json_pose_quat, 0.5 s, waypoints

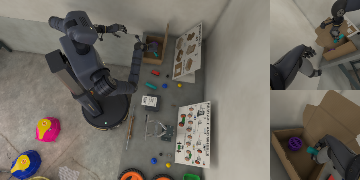R 582 36 108, 26 6 -96, 96 -16 25, 7, tips 15 31 124, 15 63 124, 7 45 63, -10 43 56, -22 42 51. L 408 272 155, 60 -23 -77, -71 28 -64, 60, tips 15 -9 125, 21 -84 125, 4 -84 125, -12 -85 122, -28 -87 109. Base. Camera 40 -637 1386, 17 31 -94, 88 -48 0
{"right": {"position": [0.582, 0.036, 0.108], "rotation": [0.063, 0.752, 0.646, 0.119], "gripper": 0.007, "thumb": [0.015, 0.031, 0.124], "index": [0.015, 0.063, 0.124], "middle": [0.007, 0.045, 0.063], "ring": [-0.010, 0.043, 0.056], "little": [-0.022, 0.042, 0.051]}, "left": {"position": [0.408, 0.272, 0.155], "rotation": [0.195, -0.531, 0.775, -0.282], "gripper": 0.060, "thumb": [0.015, -0.009, 0.125], "index": [0.021, -0.084, 0.125], "middle": [0.004, -0.084, 0.125], "ring": [-0.012, -0.085, 0.122], "little": [-0.028, -0.087, 0.109]}, "base": [0.000, 0.000, 0.000]}

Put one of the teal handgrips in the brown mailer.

{"right": {"position": [0.617, 0.056, 0.033], "rotation": [0.024, 0.682, 0.721, 0.122], "gripper": 0.000, "thumb": [0.017, 0.045, 0.120], "index": [0.018, 0.050, 0.120], "ring": [-0.010, 0.043, 0.055], "little": [-0.021, 0.041, 0.051]}, "left": {"position": [0.408, 0.271, 0.155], "middle": [0.004, -0.085, 0.125]}}
